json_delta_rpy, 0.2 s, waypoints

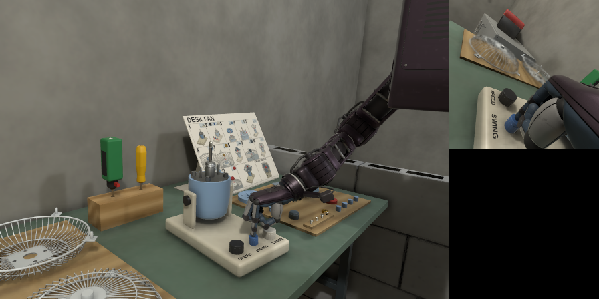R 324 124 62, 13 33 -93, 56 75 35, 0, tips 18 37 67, 14 41 105, 5 37 63, -9 34 55, -19 32 50. Base. Camera -21 635 363, 64 -74 -20, -75 -66 4

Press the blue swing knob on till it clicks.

{"arm": {"position": {"x": -3.7, "y": -0.9, "z": -14.7}, "rotation": {"roll": -0.8, "pitch": 1.1, "yaw": 0.0}, "thumb": {"thumb_x": -0.1, "thumb_y": -0.5, "thumb_z": 0.4}, "index": {"index_x": 0.3, "index_y": -0.9, "index_z": 0.1}, "middle": {"middle_x": 0.3, "middle_y": 0.0, "middle_z": 0.6}, "ring": {"ring_x": 0.0, "ring_y": 0.0, "ring_z": -0.1}, "little": {"little_x": 0.2, "little_y": 0.1, "little_z": 0.3}}, "base": {"forward": -0.2, "left": 0.1, "turn_left": 0.0}}
